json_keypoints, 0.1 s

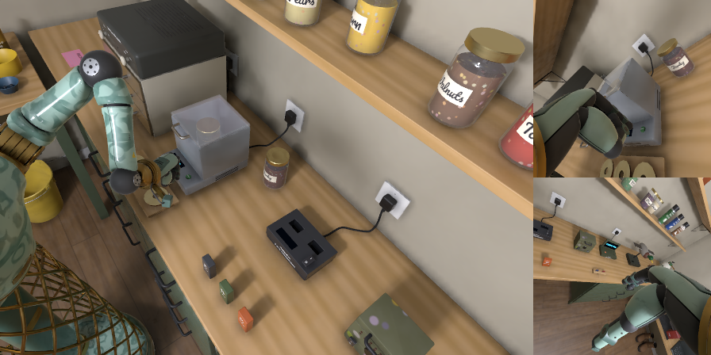R 346 -255 526, 0 0 -100, 100 0 0, 81, tips 13 -10 103, 18 89 104, 3 90 105. L 340 296 171, 5 28 -96, -18 -94 -28, 0, tips 18 -37 68, 15 -40 105, 5 -37 62. Camera 592 -220 838, -3 64 -76, 99 14 8
{"right": {"points": [346.4, -254.6, 645.7, 296.0, -255.0, 525.7, 396.6, -254.9, 525.7], "thumb": [12.6, -10.3, 103.3], "index": [17.8, 89.0, 104.3], "middle": [3.4, 89.6, 105.3]}, "left": {"points": [333.4, 262.9, 286.0, 338.0, 286.5, 168.0, 341.6, 305.4, 173.6], "thumb": [17.6, -37.1, 67.7], "index": [14.8, -40.1, 104.6], "middle": [5.2, -36.9, 62.3]}}

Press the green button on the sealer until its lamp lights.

{"done": true}
